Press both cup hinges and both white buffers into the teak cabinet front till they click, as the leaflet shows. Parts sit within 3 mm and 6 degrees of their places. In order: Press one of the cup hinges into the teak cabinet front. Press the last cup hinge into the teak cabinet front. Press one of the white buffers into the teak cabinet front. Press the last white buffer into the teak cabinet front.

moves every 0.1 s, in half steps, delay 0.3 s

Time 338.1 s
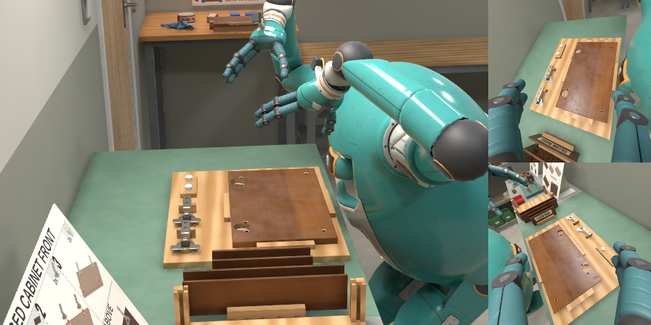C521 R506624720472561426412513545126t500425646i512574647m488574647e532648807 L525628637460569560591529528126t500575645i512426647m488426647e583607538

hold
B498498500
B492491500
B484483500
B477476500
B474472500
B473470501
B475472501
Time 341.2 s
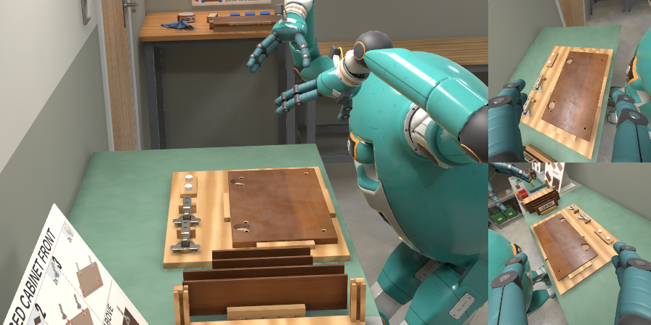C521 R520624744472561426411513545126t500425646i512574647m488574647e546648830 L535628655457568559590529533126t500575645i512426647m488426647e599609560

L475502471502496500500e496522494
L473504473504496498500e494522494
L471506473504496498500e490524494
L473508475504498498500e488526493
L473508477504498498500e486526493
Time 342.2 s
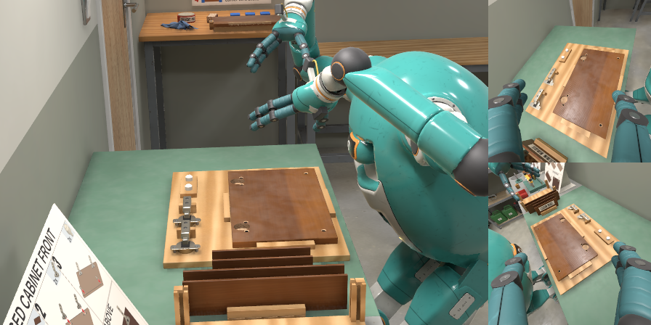C521 R520624744472561426411513545126t500425646i512574647m488574647e546648830 L520630641456564563589523540126t500575645i512426647m488426647e594624556

L474522499500506494500e466516501
L474524503498506494500e462514502
L474524505498508494500e462510504
L476524509496510496500e462506504
Re500500500 L477524511494510496500e462502506
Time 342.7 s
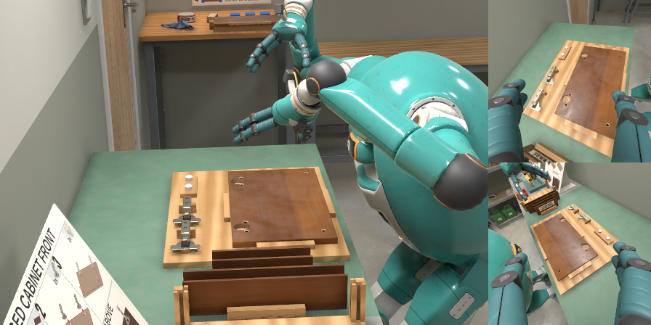C521 R520624744472561426411513545126t500425646i512574647m488574647e546648830 L513635639462565565592518536126t500575645i512426647m488426647e586628556

L479524513494510494500e462498506
L479524513494508494500e462498508
L481522513492508496500e466492509
L485522513492510496500e466490511
L487520513492510496500e468488511
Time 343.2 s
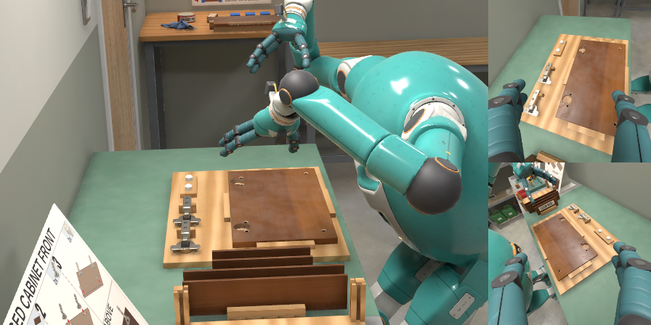C521 R520624744472561426411513545126t500425646i512574647m488574647e546648830 L507642642472570566595513527126t500575645i512426647m488426647e575630558

L487518511492508496500e470490511
L488516509492506496500e474490509
L492516508492506498500e478488509
L494514506492506498500e480488507
L494512506492506498500e482488507
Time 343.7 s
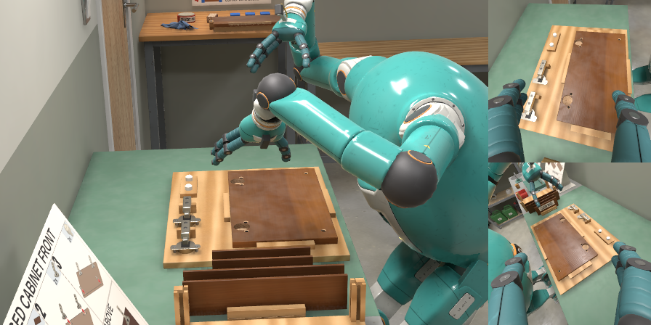C521 R520624744472561426411513545126t500425646i512574647m488574647e546648830 L503648646481576562598511517126t500575645i512426647m488426647e566628561

L494510506494504498500e484490505
L496508504494502500500e488494505
L498506502496502500500e492494502
L498502500e494496502
Le500496504
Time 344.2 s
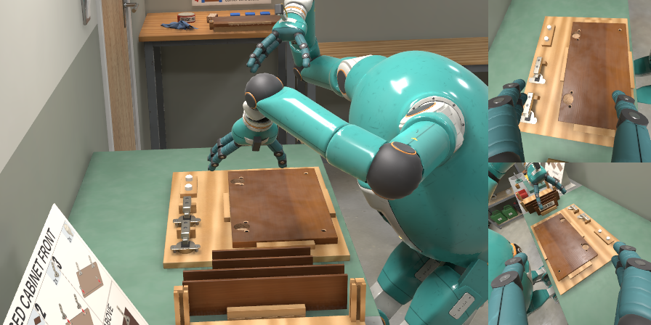C521 R520624744472561426411513545126t500425646i512574647m488574647e546648830 L501652647486580558599509511126t500575645i512426647m488426647e561625563

hold
hold
hold
L480512493498502498500t500495500i500505500m500505500
L457524486498502496500t500488500i500512500m500512500
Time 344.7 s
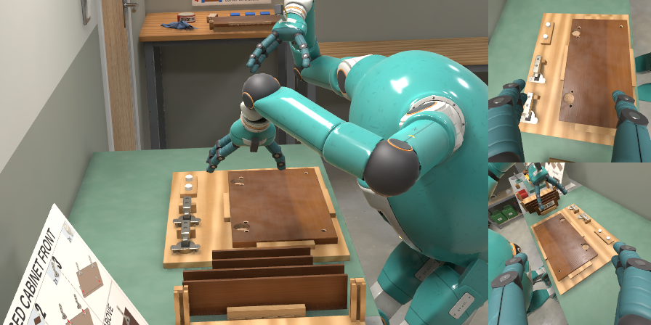C521 R520624744472561426411513545126t500425646i512574647m488574647e546648830 L500652647487581557599509510126t500575645i512426647m488426647e560624563

L435534479498504494500t500488500i500512500m500512500
L423542475496504494500t500490500i500511500m500511500
L419546474496504496500t500493500i500511500m500511500
L421550475496504496500t500495500i500511500m500511500
L427556477496504496500t500495500i500511500m500511500
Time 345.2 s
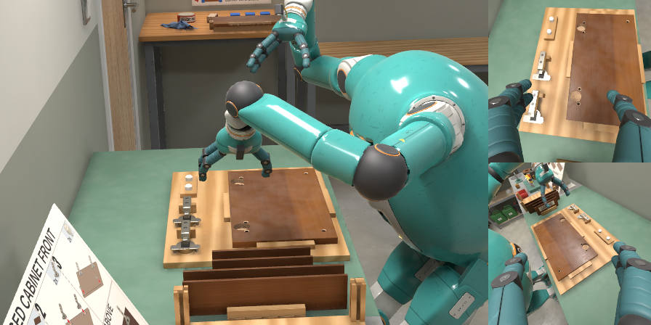C521 R520624744472561426411513545126t500425646i512574647m488574647e546648830 L492657645490582556599506508111t500565646i512437647m488437647e554627566

L437562479496504496500t500494500i500511500m500511500e454520534
L455554486496502496500t500492500i500511500m500511500
L474536493496500498500t500491500i500511500m500511500
L488518495t500491500i500512500m500512500
Lt500491500i500512500m500512500
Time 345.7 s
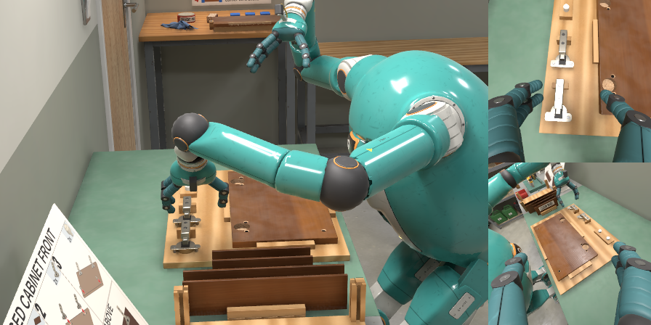C521 R520624743472561426411513545126t500425646i512574647m488574647e546648830 L471672638497584554600501503085t500555646i512453647m488453647e540635575

L500502500500500500500t500492500i500505500m500505500
Lt500492500i500505500m500505500
L500500500t500489500
Lt500497499i500503499m500503499
Lt500487497i500512497m500512497
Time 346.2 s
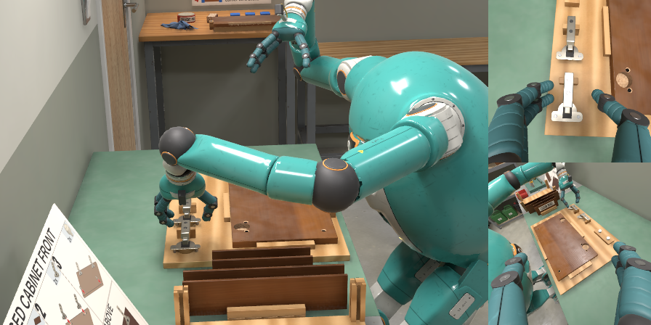C521 R520624744472561426411513545126t500425646i512574647m488574647e546648830 L468677637499585553600500503056t500542646i512469647m488469647e537637578

Lt500497500i500501500m500501500
Lt500491498i500505499m500505499
L498502502t500497501i500502501m500502501
L498506504500500502500t500496501
L498510504t500497501i500503501m500503501
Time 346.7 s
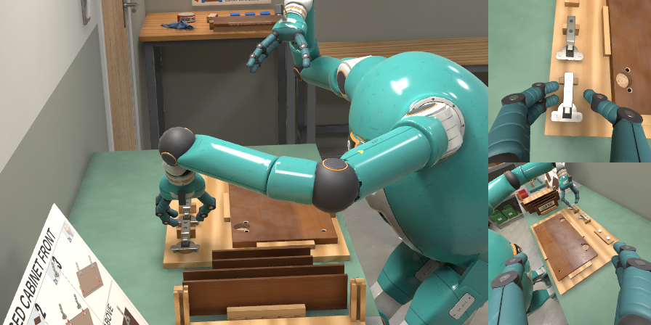C521 R520624744472561426411513545126t500425646i512574647m488574647e546648830 L468677637499585553600500503035t500529645i512477645m488477645e537637578

L500514500t500496500i500504500m500504500
L500522500t500495500i500505500m500505500
L500526500t500495500i500505500m500505500
L500522500t500495500i500504500m500504500
L500514500t500495500i500505500m500505500
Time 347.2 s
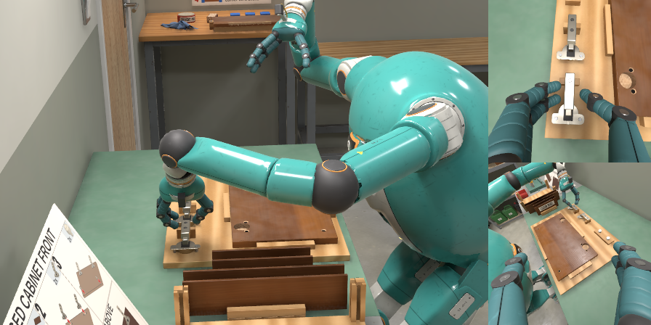C521 R520624744472561426411513545126t500425646i512574647m488574647e546648830 L468679638498585553600501503026t500523645i512480646m488480646e537638578

L500510500t500495500i500505500m500499500
L500506500t500499500i500501500m500501500
Lt500492496i500506497m500507497
L500504500t500485493i500512495m500513495
Lt500482491i500515493m500514494
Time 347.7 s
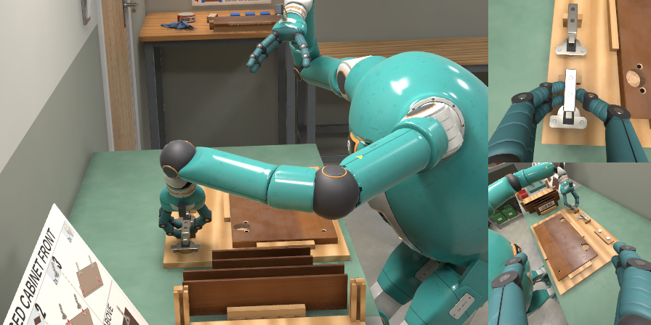C521 R520624744472561426411513545126t500425646i512574647m488574647e546648830 L467683638498585553600501503015t500517646i512485647m488484647e538640578

Li500514494
Li500514494
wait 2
L500494500
L500484500
L500470500
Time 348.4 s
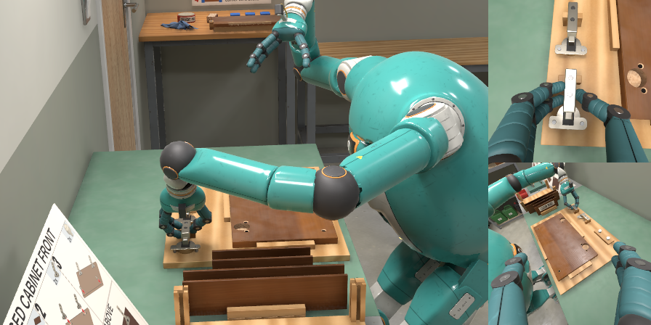C521 R520624744472561426411513545126t500425646i512574647m488574647e546648830 L468684638498585553600501503012t500515644i512486646m488486646e538641578

L500462500500498500500
L502470502500490500500
L506480504500480500500
L508484504500470500500
L510484504502466500500
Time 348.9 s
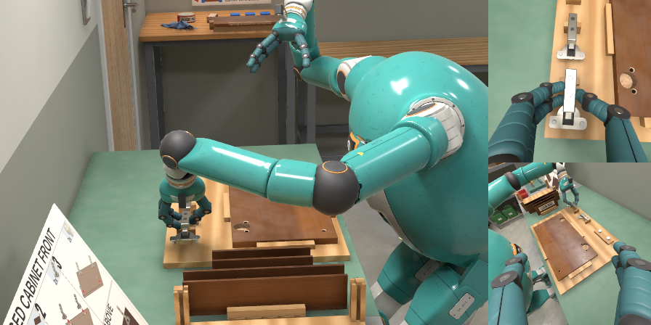C521 R520624744472561426411513545126t500425646i512574647m488574647e546648830 L468678638497585553600501504012t500515644i512486646m488486646e537638578

L510484506502464500500
L512486509500464500500
L512486509500464500500
L514488509500464500500e525476483
L516492511502464500500
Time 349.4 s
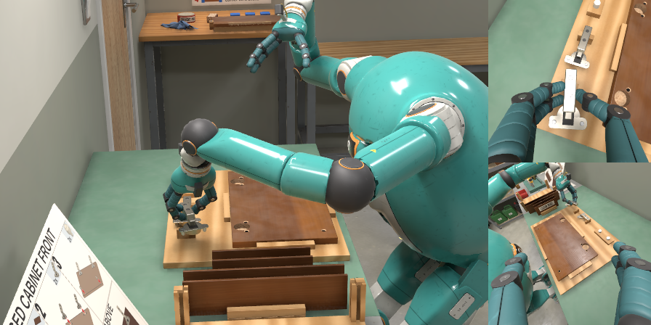C521 R520624743472561426411513545126t500425646i512574647m488574647e546648830 L470673639482585550594500534012t500515644i512486646m488486646e544635572

L516494511502464500500
L514496511500464500500
L513496513500464500500
L515500513500464500500
L518504511500464498500
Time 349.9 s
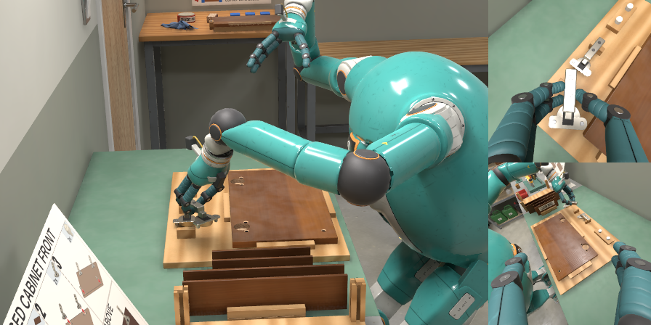C521 R520624743472561426411513545126t500425646i512574647m488574647e546648830 L474671642464585539575501566012t500515644i512486646m488486646e550629568

L516506511500464498500
L513506513500464500500
L513508513500464500500
L514512511500462500500
L512512511502462500500
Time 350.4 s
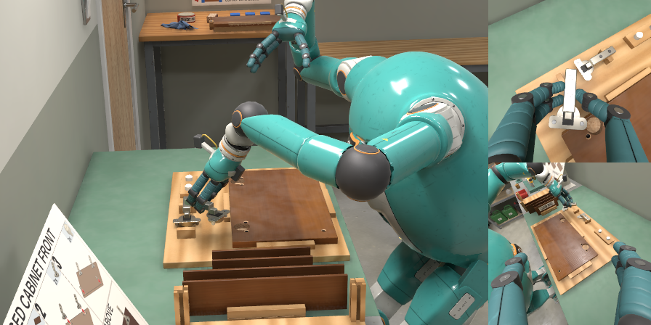C521 R520624743472561426411513545126t500425646i512574647m488574647e546648830 L477672644455585527551500586012t500515644i512486646m488486646e549628569

L510512508502464500500e475502519
L510514508500464500500e471500523
L508514508500464500500
L506510506500470500500
L504508504500478498500
